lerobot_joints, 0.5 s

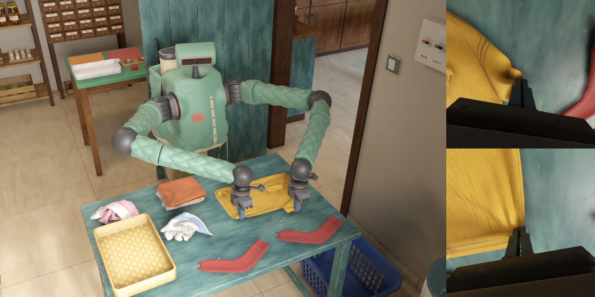R joints 109 37 -114 94 -76 78 -35, 840 -183 16, -1 -1 -100, 100 -6 -1, 4. L joints 103 23 -107 77 104 -81 -48, 919 53 18, 0 0 -100, 98 -17 0, 2. Torso joints 446. Base. Camera 2075 -952 1282, -74 41 -54, 49 87 -1
{"right_j1.pos": 109.4, "right_j2.pos": 37.4, "right_j3.pos": -113.7, "right_j4.pos": 94.2, "right_j5.pos": -75.7, "right_j6.pos": 77.9, "right_j7.pos": -34.7, "right_grip.pos": 4, "left_j1.pos": 102.9, "left_j2.pos": 22.8, "left_j3.pos": -106.6, "left_j4.pos": 77.1, "left_j5.pos": 104.0, "left_j6.pos": -81.4, "left_j7.pos": -48.4, "left_grip.pos": 2, "t1.pos": 446.3, "forward.pos": 0.0, "left.pos": 0.0, "turn_left.pos": 0.0}

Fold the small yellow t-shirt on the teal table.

{"right_j1.pos": 110.0, "right_j2.pos": 37.6, "right_j3.pos": -113.4, "right_j4.pos": 94.6, "right_j5.pos": -75.4, "right_j6.pos": 78.6, "right_j7.pos": -34.5, "right_grip.pos": 6, "left_j1.pos": 104.3, "left_j2.pos": 23.2, "left_j3.pos": -105.3, "left_j4.pos": 76.7, "left_j5.pos": 104.8, "left_j6.pos": -83.8, "left_j7.pos": -47.8, "left_grip.pos": 0, "t1.pos": 446.6, "forward.pos": 0.1, "left.pos": 0.0, "turn_left.pos": 0.0}
